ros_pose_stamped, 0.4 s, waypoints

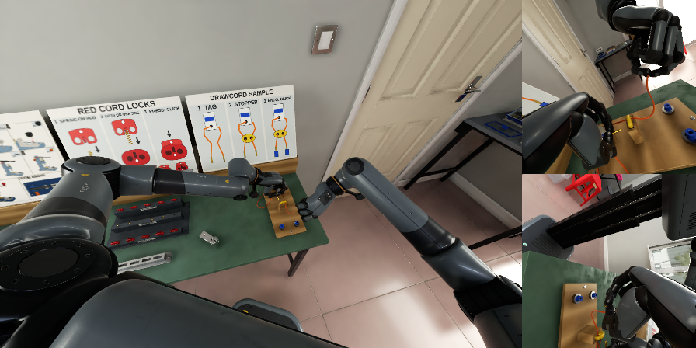R 470 -39 900, 19 53 -82, -94 34 0, 0, tips 17 38 107, 24 51 109, 6 44 67, -13 42 60. L 541 61 860, -1 -23 -97, -68 72 -16, 0, tips 17 -37 107, 24 -50 109, 6 -44 68, -13 -42 61. Base. Head 15 49. Camera 126 20 1455, 64 17 -75, 26 -97 0
right_pose: {position: {x: 0.4700, y: -0.0389, z: 0.8997}, orientation: {x: -0.548, y: 0.782, z: 0.172, w: 0.243}}
right_gripper: {position: 0.0000}
right_thumb: {thumb_x: 0.0170, thumb_y: 0.0383, thumb_z: 0.1072}
right_index: {index_x: 0.0243, index_y: 0.0509, index_z: 0.1091}
right_middle: {middle_x: 0.0056, middle_y: 0.0437, middle_z: 0.0671}
right_ring: {ring_x: -0.0134, ring_y: 0.0418, ring_z: 0.0601}
left_pose: {position: {x: 0.5406, y: 0.0605, z: 0.8595}, orientation: {x: 0.360, y: -0.926, z: 0.106, w: 0.044}}
left_gripper: {position: 0.0000}
left_thumb: {thumb_x: 0.0173, thumb_y: -0.0365, thumb_z: 0.1074}
left_index: {index_x: 0.0242, index_y: -0.0504, index_z: 0.1090}
left_middle: {middle_x: 0.0056, middle_y: -0.0439, middle_z: 0.0680}
left_ring: {ring_x: -0.0134, ring_y: -0.0417, ring_z: 0.0611}
base: {forward: 0.0000, left: 0.0000, turn_left: 0.000}
head: {pan: 0.260, tilt: 0.850}

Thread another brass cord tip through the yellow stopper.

right_pose: {position: {x: 0.4696, y: -0.0387, z: 0.8997}, orientation: {x: -0.548, y: 0.782, z: 0.171, w: 0.242}}
right_thumb: {thumb_x: 0.0181, thumb_y: 0.0407, thumb_z: 0.1065}
right_index: {index_x: 0.0233, index_y: 0.0460, index_z: 0.1053}
right_middle: {middle_x: 0.0056, middle_y: 0.0437, middle_z: 0.0664}
right_ring: {ring_x: -0.0136, ring_y: 0.0418, ring_z: 0.0593}
left_pose: {position: {x: 0.5459, y: 0.0504, z: 0.8570}, orientation: {x: 0.361, y: -0.926, z: 0.106, w: 0.042}}
left_thumb: {thumb_x: 0.0177, thumb_y: -0.0393, thumb_z: 0.1057}
left_index: {index_x: 0.0242, index_y: -0.0479, index_z: 0.1074}
left_middle: {middle_x: 0.0056, middle_y: -0.0439, middle_z: 0.0676}
left_ring: {ring_x: -0.0134, ring_y: -0.0417, ring_z: 0.0612}
